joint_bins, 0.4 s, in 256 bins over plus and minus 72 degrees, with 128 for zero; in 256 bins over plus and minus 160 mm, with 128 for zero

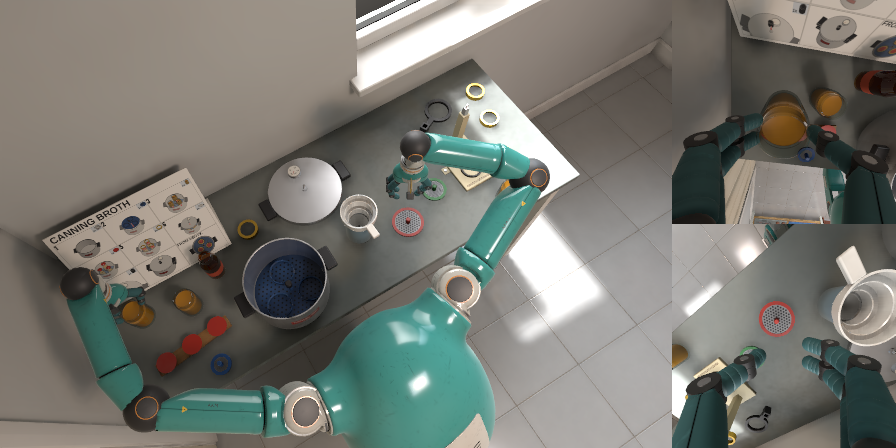R joints 136 104 -76 121 119 -105 -1, 384 -324 214, 0 0 -100, 62 78 0, 39, tips 0 -29 146, 12 28 146, -12 28 147. L joints 142 86 -99 67 -71 102 -81, 557 456 219, 1 -1 -100, 0 -100 1, 49, tips 0 34 145, 12 -31 146, -12 -33 147. Torso joints 350. Base. Camera -39 151 1424, 35 -20 -92, -59 -81 -5

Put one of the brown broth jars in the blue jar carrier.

128 128 128 128 128 128 128 81 128 128 128 128 128 128 128 128 128 134 117 136 140 134 133 152 68 128 128 128 128 128 128 128 128 128 128 128 128 128
